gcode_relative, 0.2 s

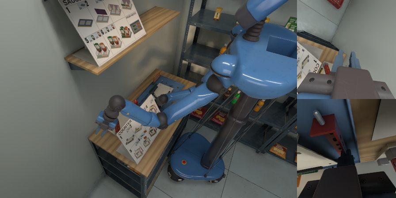R 541 112 848, 58 -6 -81, 11 99 0, 2. L 501 695 1230, 33 37 -87, 85 28 44, 20. Base. Camera 56 972 1984, 35 -59 -73, -85 -52 2

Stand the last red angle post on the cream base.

T1 G91 G1 X0.3 Y-0.3 Z8.6 A0.0 B0.0 C0.0 S0.1
T2 G91 G1 X12.6 Y-13.7 Z-4.4 A-0.3 B-0.5 C-1.7 S27.0
